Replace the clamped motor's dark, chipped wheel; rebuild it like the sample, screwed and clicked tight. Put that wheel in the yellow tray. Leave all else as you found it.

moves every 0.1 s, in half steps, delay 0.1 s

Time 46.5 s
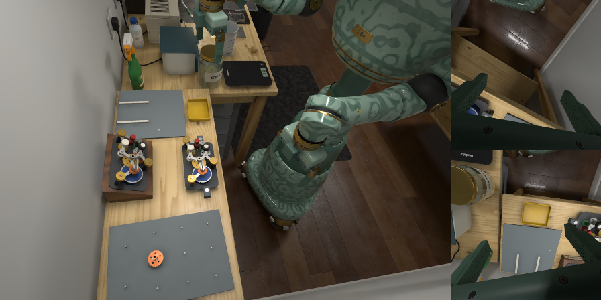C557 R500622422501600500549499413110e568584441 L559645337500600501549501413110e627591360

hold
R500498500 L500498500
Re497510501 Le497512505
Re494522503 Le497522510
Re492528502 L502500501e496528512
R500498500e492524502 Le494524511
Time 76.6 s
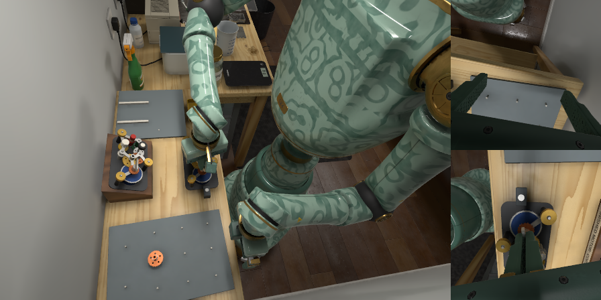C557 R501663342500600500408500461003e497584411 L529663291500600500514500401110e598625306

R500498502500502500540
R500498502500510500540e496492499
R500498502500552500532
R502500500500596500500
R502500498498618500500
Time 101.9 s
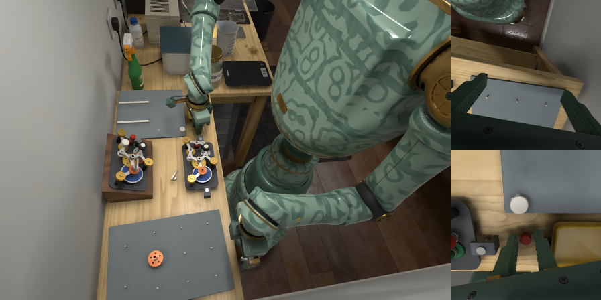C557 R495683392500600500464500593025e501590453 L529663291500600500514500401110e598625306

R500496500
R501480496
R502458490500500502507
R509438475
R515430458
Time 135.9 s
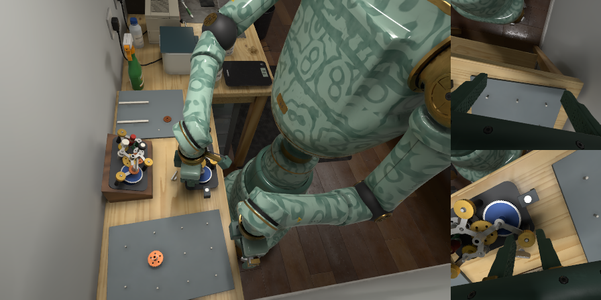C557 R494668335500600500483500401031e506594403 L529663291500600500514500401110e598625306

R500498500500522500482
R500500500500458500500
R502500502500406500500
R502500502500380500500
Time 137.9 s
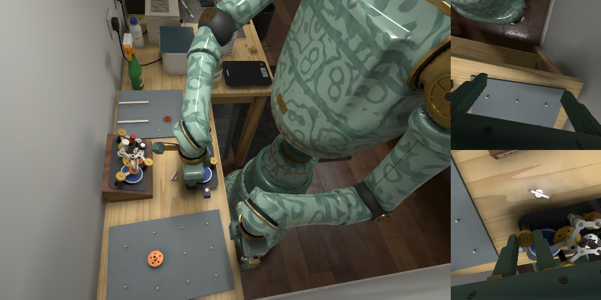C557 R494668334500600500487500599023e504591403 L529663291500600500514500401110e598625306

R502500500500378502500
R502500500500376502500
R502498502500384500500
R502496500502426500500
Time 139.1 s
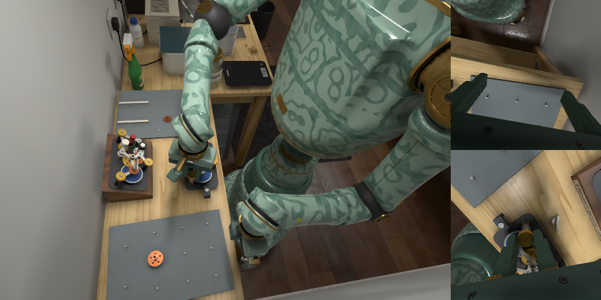C557 R494662335500600500402500522023e501588404 L529663291500600500514500401110e598625306

R464480582500560500500
R462496592500562498500e473488586
R461506594500562498500e482490586
R462512592500562498500
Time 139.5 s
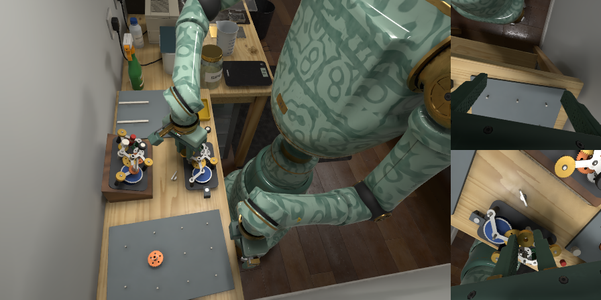C557 R488658350500600500418500558023e494585420 L529663291500600500514500401110e598625306

R462518592500562500500
R462522590500562500500
R465530589500562500500
R465538587500562500500
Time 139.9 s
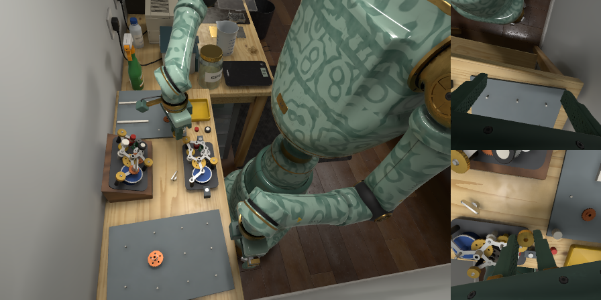C557 R480661369500600500452500587023e493584437 L529663291500600500514500401110e598625306

R468550581500562500500
R471558569500560500500
R482558545500560500500
R491552525500556500500
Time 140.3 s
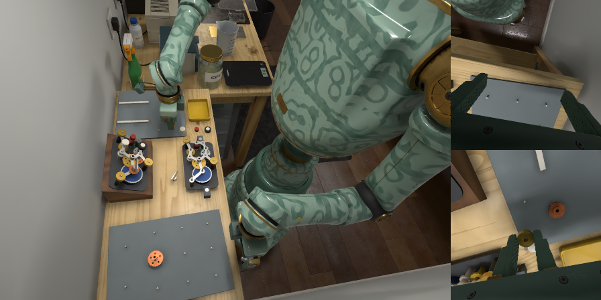C557 R473673387500600500500500600023e497588448 L529663291500600500514500401110e598625306

R496536507500536500500
R500522502
R500512500
R500506500500500500500
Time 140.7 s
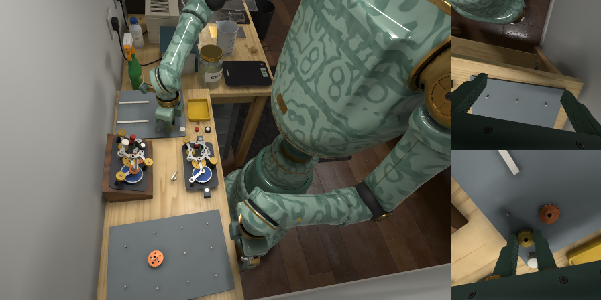C557 R472680389500600500522500598023e499592447 L529663291500600500514500401110e598625306

R500502500
hold
hold
R502500500500500500510
R502500500500500500508
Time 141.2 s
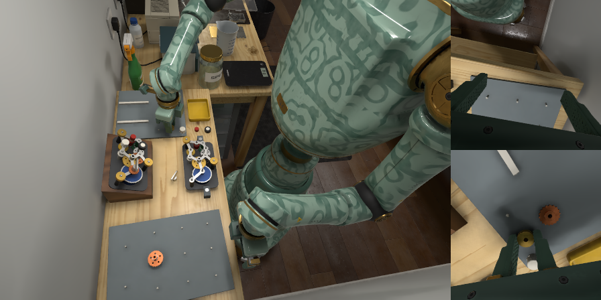C557 R472681389500600500522500598023e500592446 L529663291500600500514500401110e598625306

hold
hold
R500486498500526500500
R503460495500572500500
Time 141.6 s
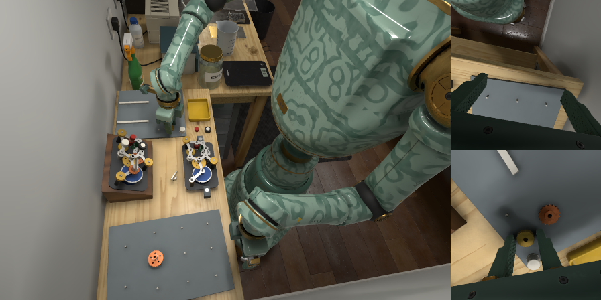C557 R472681389500600500523500597031e500592447 L529663291500600500514500401110e598625306

R514438484498606500500
R529428471498618500500e486474509
R546432457498620500500e483478492
R557446443500622498500
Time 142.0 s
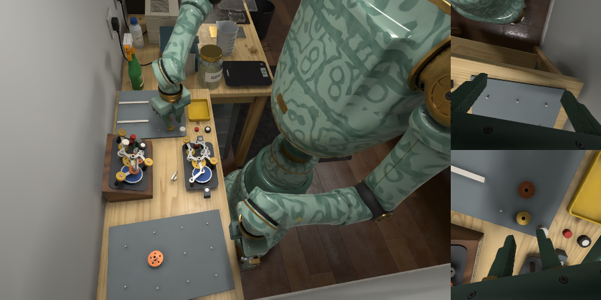C557 R476668385500600499583501556031e498588449 L529663291500600500514500401110e598625306

R565464434498620498500
R570478429498620498500
R572488430498620498500
R572496430498622498500
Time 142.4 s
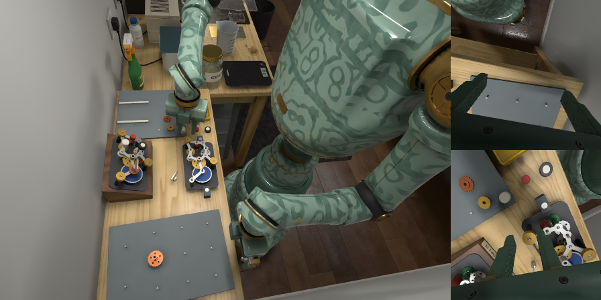C557 R490661371500600500596500473031e496588442 L529663291500600500514500401110e598625306

R570504429498622498500
R570508429498622498500
R565510436498620498500
R552510450498620498500
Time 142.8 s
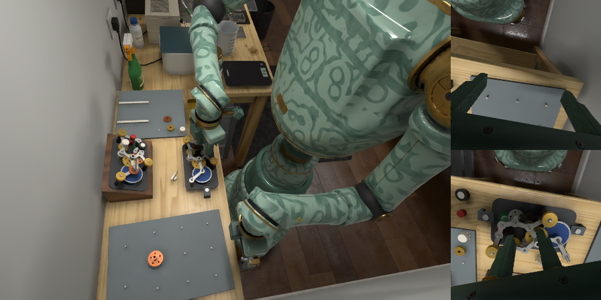C557 R504662356500600500541500409031e498592428 L529663291500600500514500401110e598625306

R533508468498596500500
R515502487498550500500
hold
R500500500
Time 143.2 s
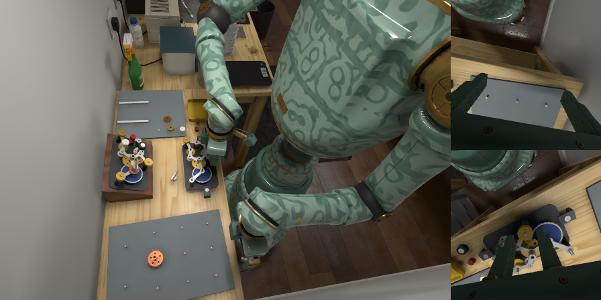C557 R510663350500600500488500401031e502596421 L529663291500600500514500401110e598625306

R500500500
R500504500
R499512504
R499520504
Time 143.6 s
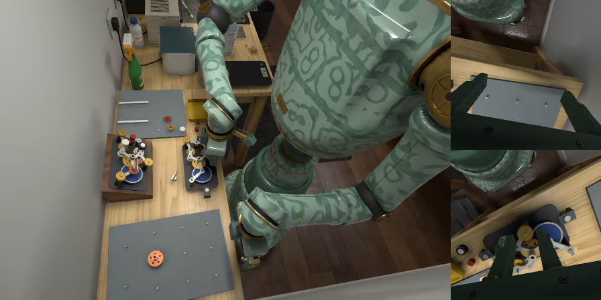C557 R510664350500600500489500401031e502596421 L529663291500600500514500401110e598625306

R500522502
R502518500
R500512500
R500506500
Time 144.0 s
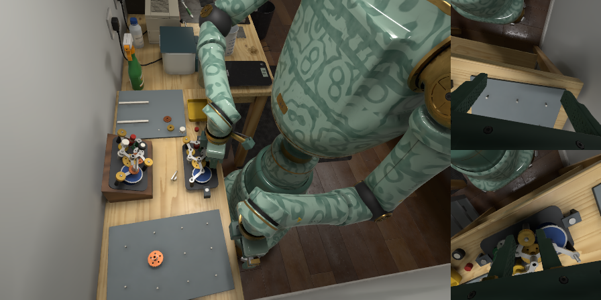C557 R510668351500600500489500401031e503598421 L529663291500600500514500401110e598625306

hold
R502502500500500500482
hold
hold
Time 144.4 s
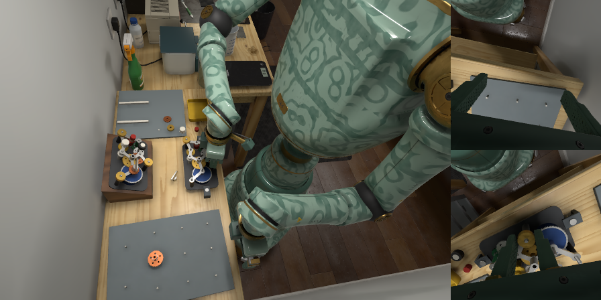C557 R510669351500600500489500401026e504598421 L529663291500600500514500401110e598625306

hold
R500500502500474500500
R502500502500426500500
R502500502502390502500
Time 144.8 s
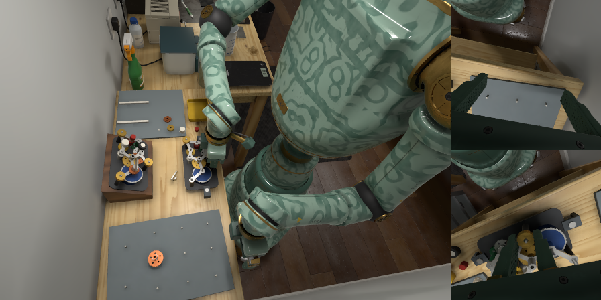C557 R510669351500600500502500400023e504598421 L529663291500600500514500401110e598625306

R502500502502376502500
R502500502502374502500
R502500502502374502500
R502500502502374502500
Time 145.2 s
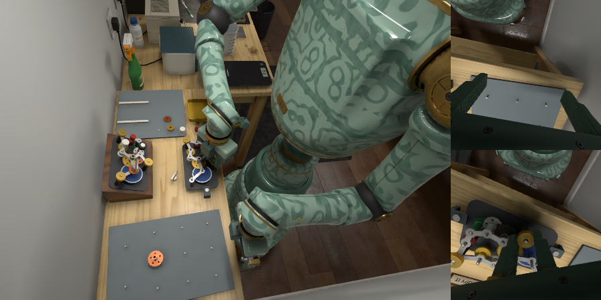C557 R510669351500600499578499437023e502596421 L529663291500600500514500401110e598625306

R502500502502374502500
R502500502503374503500
R502500502503374503500
R502500502501374504500
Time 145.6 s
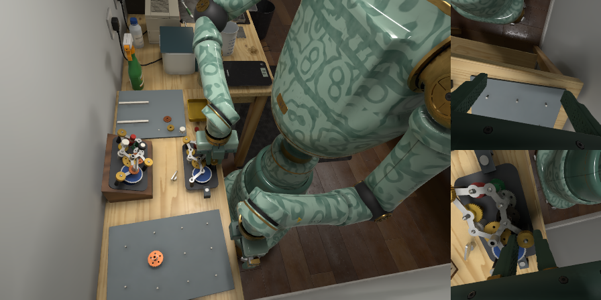C557 R510669351501600499599499511023e500593420 L529663291500600500514500401110e598625306

R502500502500374502500
R502498502502372502500
R502498502502374502500
R502498502502374502500
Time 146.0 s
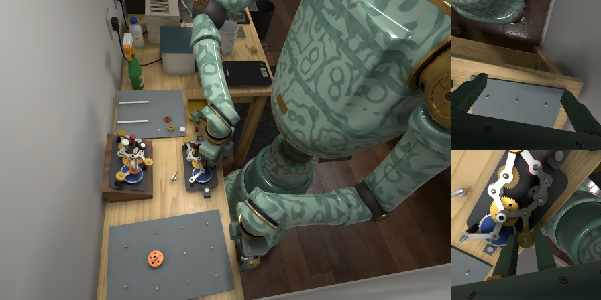C557 R510669351501600500543500590023e499591418 L529663291500600500514500401110e598625306

R502498502500374502500
R502498502500374502500
R502498500500374502500
R502498500500374502500
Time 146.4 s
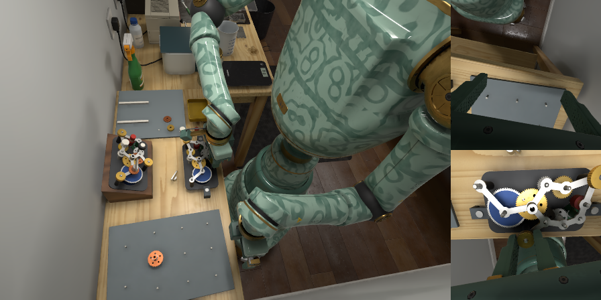C557 R510669351500600500467500594023e498589418 L529663291500600500514500401110e598625306

R502498500502374502500
R502498500502374502500
R502498500502374502500
R502498500500402502500
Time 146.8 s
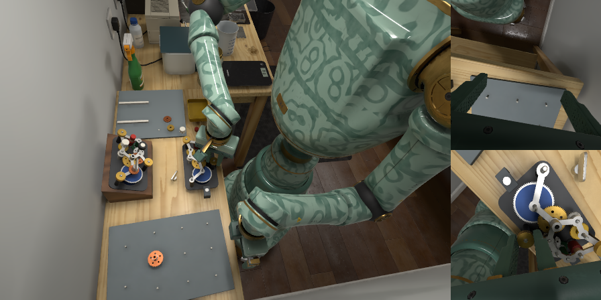C557 R509669351500600500402500522023e497587417 L529663291500600500514500401110e598625306

R504500501500450502500
hold
R504500501500498500500
hold
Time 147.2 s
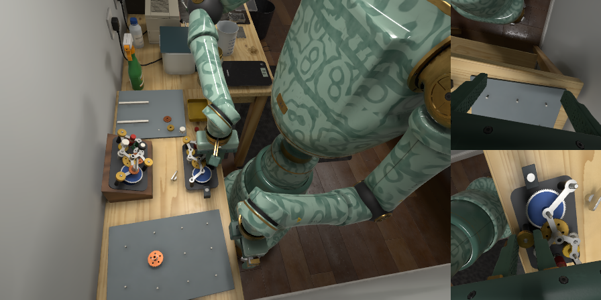C557 R509669351500600500401500489023e496586416 L529663291500600500514500401110e598625306

hold
R502498500
hold
hold
hold
R502500500500500500500
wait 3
R502500500500502500510
R504500501500512500508
R502498500500552500500
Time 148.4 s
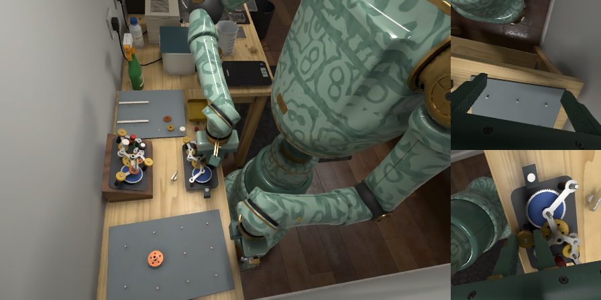C557 R509669351500600500401500488023e496586416 L529663291500600500514500401110e598625306

R500498500500596500500
R500498500500620498500
R500500500498622498500
R500500502498624500500
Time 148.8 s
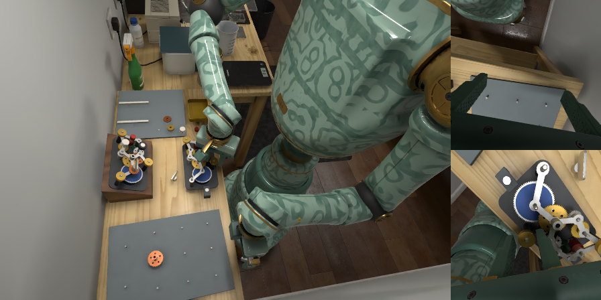C557 R510669351500600500410500544031e497587417 L529663291500600500514500401110e598625306

R500500502500624500500
R500498500500624498500
R500498500500624498500
R500500500500624500500
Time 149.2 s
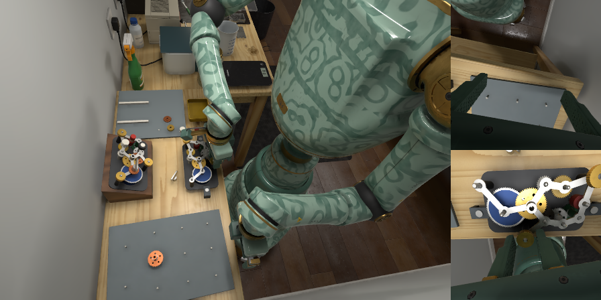C557 R510669351500600500478500598031e498589418 L529663291500600500514500401110e598625306

R500500500498624500500
R500498500498624498500
R500498502500624498500
R500500500500624498500
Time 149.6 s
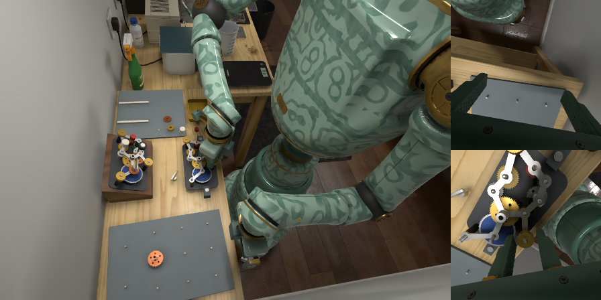C557 R510669351500600500553500585031e499591419 L529663291500600500514500401110e598625306

R502500500498626500500
R500500500498624500500
R500498500498624498500
R500498500500624498500
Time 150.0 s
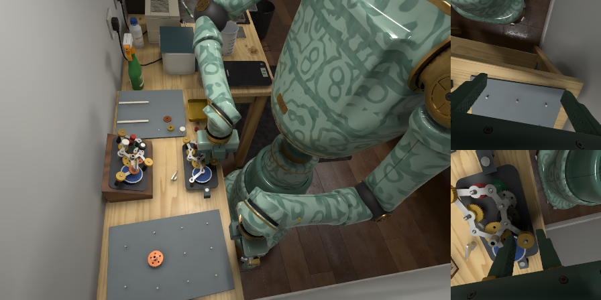C557 R510669351500600500600500500031e500594420 L529663291500600500514500401110e598625306

R500498500500624498500
R502500500498624498500e504506501
R500500502498624500500
R500498500500624500500
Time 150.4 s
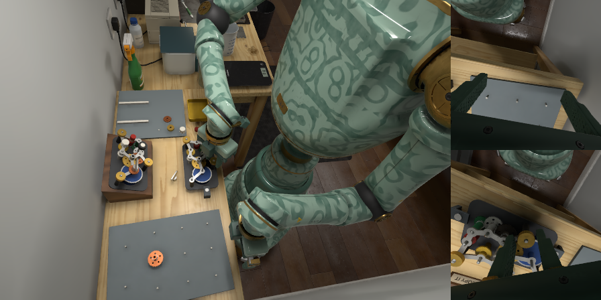C557 R510669351500600500571500430031e502596421 L529663291500600500514500401110e598625306

R500500500500616498500
R500500500498576500500
R500500500498524500482
R500498500500456500500
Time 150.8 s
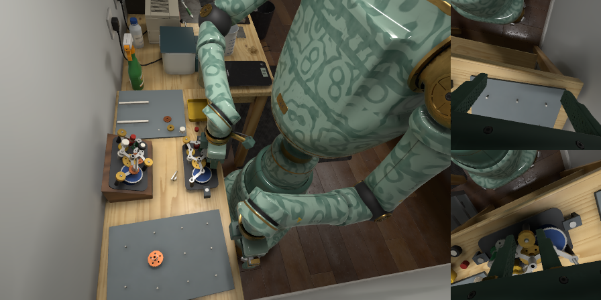C557 R510669351500600500491500400031e503597421 L529663291500600500514500401110e598625306

R502500502502404500500
R502500502502380502500
R502500502502376502500
R502500502502374502500
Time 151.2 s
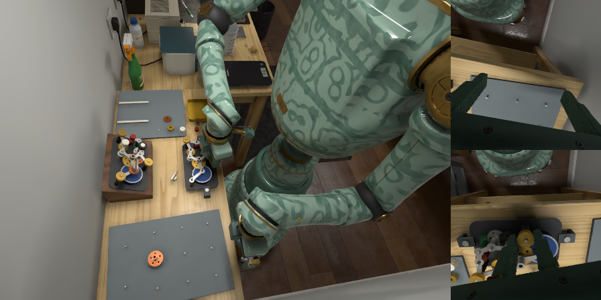C557 R510668351500600499543499410024e502596421 L529663291500600500514500401110e598625306

R502498502502372502500
R502498502503374503500
R502498502503374503500
R502498502502374502500
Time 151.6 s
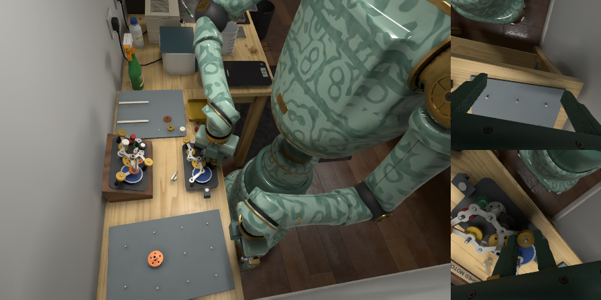C557 R510668351501600499597499478024e500594420 L529663291500600500514500401110e598625306

R502498502501374504500
R502498502501374504500
R500498502502374502500
R500498502502374502500
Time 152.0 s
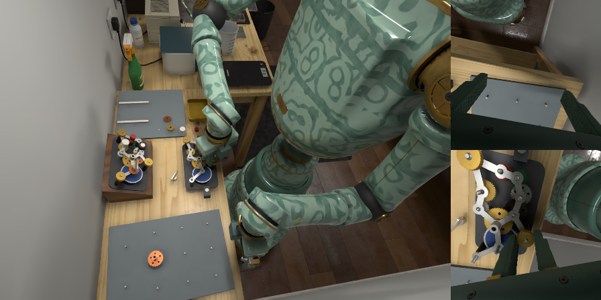C557 R510668351501600500578500562024e499591419 L529663291500600500514500401110e598625306

R500498502502376502500
R500498502500376502500
R500498500500376502500
R500498500500374502500
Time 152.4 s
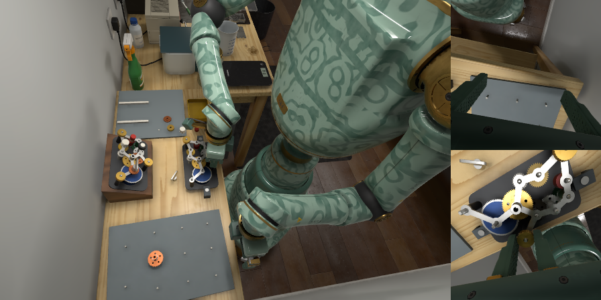C557 R510668351501600500500500600024e498589418 L529663291500600500514500401110e598625306

R500498500500374502500
R500498500500376502500
R500498500500376502500
R500498500499374504500
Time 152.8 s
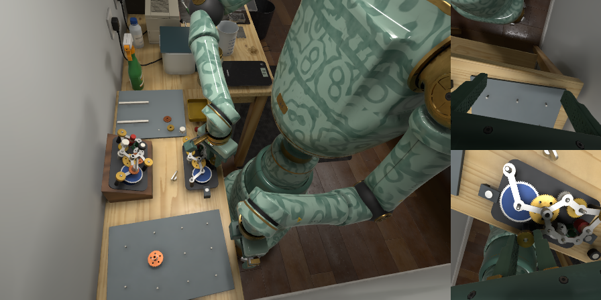C557 R510668351501600500422500562024e497588417 L529663291500600500514500401110e598625306

R500498500501384504500
R500498500502426502500
R502498500502470500500
hold
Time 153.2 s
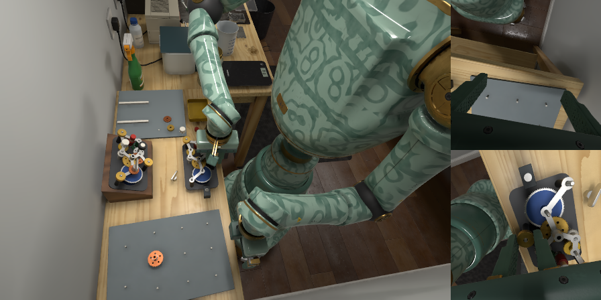C557 R509668351500600500400500491024e496586416 L529663291500600500514500401110e598625306

hold
hold
hold
R502500500500502500510
R502500500500512500507
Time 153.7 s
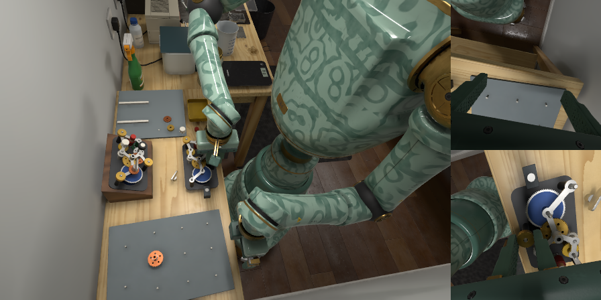C557 R509668351500600500401500488024e496586416 L529663291500600500514500401110e598625306

R500498500500552500500
R500498500498596500500
R500500500498618500500
R500500500500624500500
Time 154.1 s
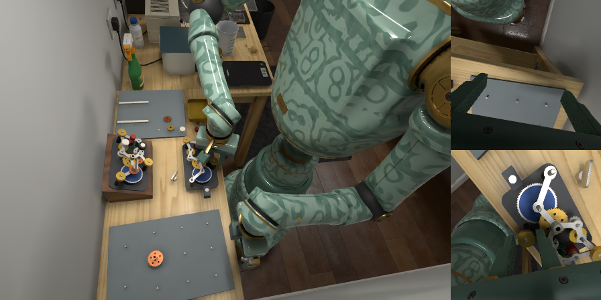C557 R510668351500600500406500534031e496587417 L529663291500600500514500401110e598625306

R500500502500624498500
R500500500498624498500
R500500500498624500500
R500500502500626500500
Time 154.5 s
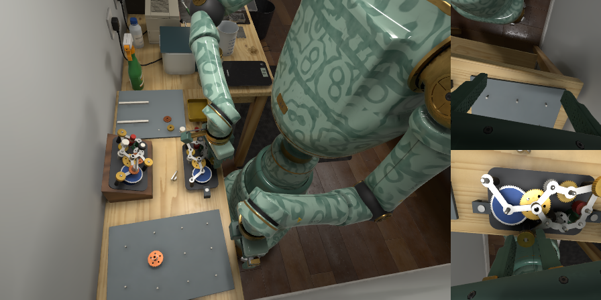C557 R510668351500600500467500595031e497589418 L529663291500600500514500401110e598625306

R502500502500624498500
R500500500500624498500
R500500500498624498500
R500498500498624500500
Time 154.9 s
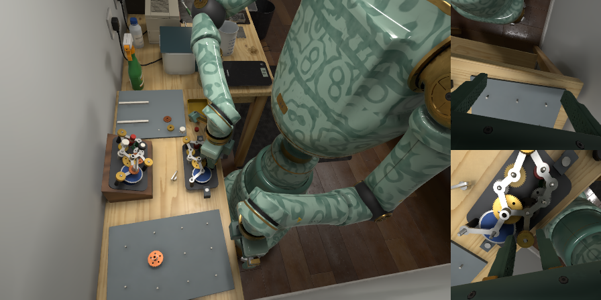C557 R510668351500600500553500585031e498591418 L529663291500600500514500401110e598625306

R502498500500624498500
R502500500500624498500
R500500500500624498500
R500500500498624500500
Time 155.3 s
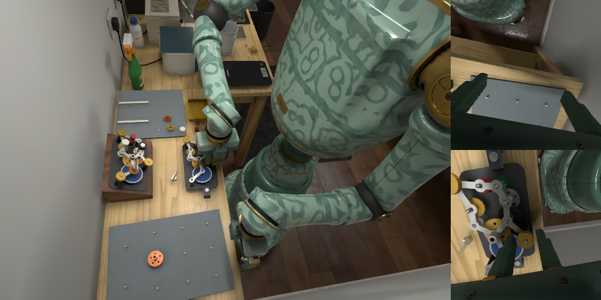C557 R510668351500600500597500522031e500593419 L529663291500600500514500401110e598625306

R500500500498624500500
R500500500498624500500
R500498500498624498500
R502500502500624498500
